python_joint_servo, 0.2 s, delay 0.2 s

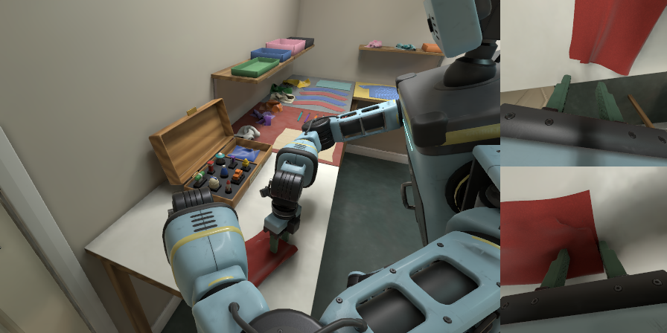R joints 90 0 -90 90 65 -89 110, 384 91 796, -1 2 -100, -34 -94 -1, 47. L joints 101 51 -88 97 80 -83 -65, 515 296 847, 0 1 -100, -93 36 0, 40. Torso joints 423. Base. Camera 295 573 1374, 31 -78 -55, -92 -38 3
right.servo_j([1.568, -0.006, -1.573, 1.573, 1.139, -1.556, 1.924])
right.gripper.move(0.047)
left.servo_j([1.756, 0.896, -1.529, 1.693, 1.394, -1.444, -1.131])
left.gripper.move(0.040)
torso.move(0.423)
base.move(0.000, 0.000, 0.000)

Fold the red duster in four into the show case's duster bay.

right.servo_j([1.554, -0.001, -1.580, 1.561, 1.125, -1.537, 1.910])
left.servo_j([1.756, 0.894, -1.529, 1.690, 1.395, -1.445, -1.133])
